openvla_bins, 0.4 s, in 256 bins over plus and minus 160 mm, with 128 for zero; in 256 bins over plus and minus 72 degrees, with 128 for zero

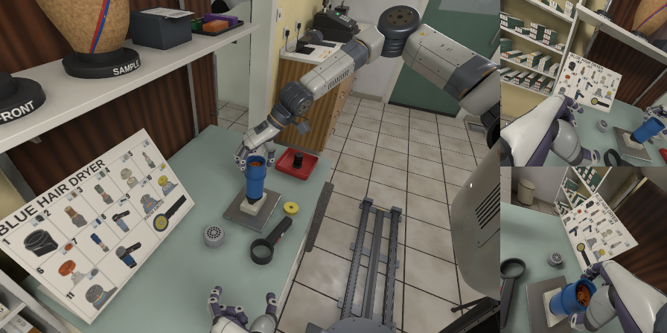R 17 -4 779, -3 76 65, -96 15 -22, 65, tips 15 7 124, 24 87 125, 6 87 125, -10 41 65, -21 39 60. L -11 221 445, 7 -17 98, 99 9 -6, 52, tips 15 -1 124, 15 -92 125, 6 -43 75, -10 -40 66, -22 -39 59. Base. Camera 688, 3 -77 -64

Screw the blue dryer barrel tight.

128 128 128 130 93 98 172 128 128 128 128 128 128 128 128 128 128 128 128 128 128 128 128 128 128 128 128 128 139 128 128 128 128 128 128 128 128 128 128 128 128 128 128 128 128 128 128
